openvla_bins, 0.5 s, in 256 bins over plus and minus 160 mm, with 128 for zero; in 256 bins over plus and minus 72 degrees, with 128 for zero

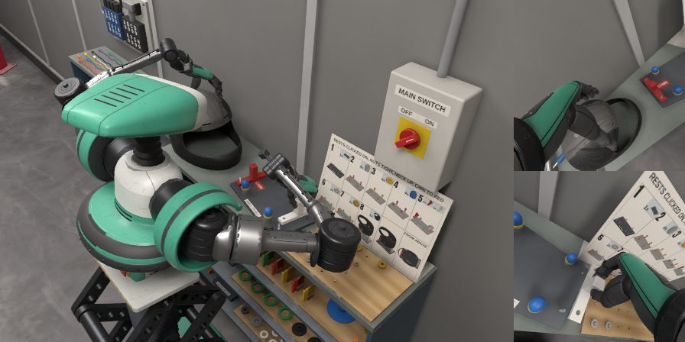R 137 102 1432, -1 79 61, 87 -30 40, 19, tips 15 29 124, 24 62 126, 7 63 125, -10 42 57, -22 41 51. L -182 -256 1585, -1 78 62, -86 31 -41, 96, tips 15 12 123, 21 -106 124, 4 -106 125, -13 -107 122, -28 -104 102. Base. Camera 1095, 0 -78 -62

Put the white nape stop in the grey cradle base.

120 128 137 128 129 129 9 128 128 128 128 128 128 128 128 128 128 128 128 128 128 128 128 128 128 128 128 128 255 128 128 128 128 128 128 128 128 128 128 128 128 128 128 128 128 128 128
